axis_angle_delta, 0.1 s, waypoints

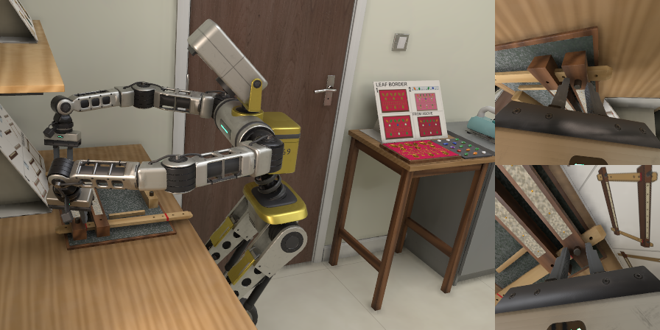R 611 -230 58, 3 11 -99, 95 -30 0, 30. L 577 151 60, -15 -44 -88, 95 -31 0, 30. Base. Camera 585 1468 798, -33 -86 -39, -94 32 9

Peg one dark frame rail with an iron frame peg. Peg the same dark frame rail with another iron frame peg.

right position: 0.0 0.0 0.1; rotation: 0.97 -0.25 -0.08 0.5
left position: 0.0 0.0 0.2; rotation: 0.24 0.03 0.97 0.1
base: 0.0 0.0 0.0
